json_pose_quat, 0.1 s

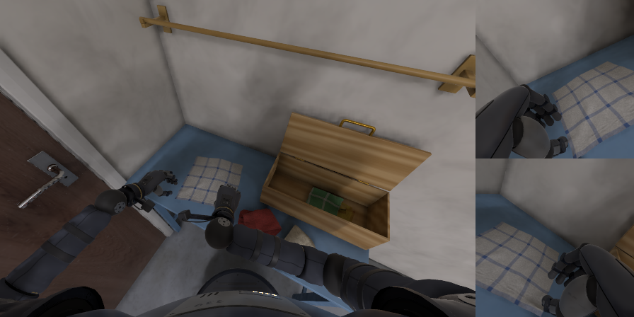R 413 58 99, 31 12 -94, 93 -23 28, 25, tips 15 27 124, 21 67 125, 4 67 125, -12 67 122, -28 69 109. L 465 257 97, 20 -26 -94, -92 27 -27, 24, tips 15 -27 125, 21 -66 125, 4 -67 125, -13 -67 122, -28 -69 109. Base. Head 0 52. Camera 125 0 715, 61 0 -79, 0 -100 0
{"right": {"position": [0.413, 0.058, 0.099], "rotation": [0.051, 0.768, 0.618, 0.160], "gripper": 0.025, "thumb": [0.015, 0.027, 0.124], "index": [0.021, 0.067, 0.125], "middle": [0.004, 0.067, 0.125], "ring": [-0.012, 0.067, 0.122], "little": [-0.028, 0.069, 0.109]}, "left": {"position": [0.465, 0.257, 0.097], "rotation": [0.005, -0.582, 0.796, -0.168], "gripper": 0.024, "thumb": [0.015, -0.027, 0.125], "index": [0.021, -0.066, 0.125], "middle": [0.004, -0.067, 0.125], "ring": [-0.013, -0.067, 0.122], "little": [-0.028, -0.069, 0.109]}, "base": [0.000, 0.000, 0.000], "head": [0.000, 0.909]}

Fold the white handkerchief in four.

{"right": {"position": [0.414, 0.058, 0.098], "gripper": 0.029, "thumb": [0.015, 0.022, 0.124], "index": [0.021, 0.071, 0.125], "middle": [0.004, 0.071, 0.125], "ring": [-0.012, 0.072, 0.122], "little": [-0.027, 0.074, 0.109]}, "left": {"position": [0.466, 0.256, 0.096], "rotation": [0.007, -0.582, 0.796, -0.167], "gripper": 0.028, "thumb": [0.015, -0.023, 0.125], "index": [0.021, -0.070, 0.125], "middle": [0.004, -0.071, 0.125], "ring": [-0.013, -0.071, 0.122], "little": [-0.028, -0.073, 0.109]}}
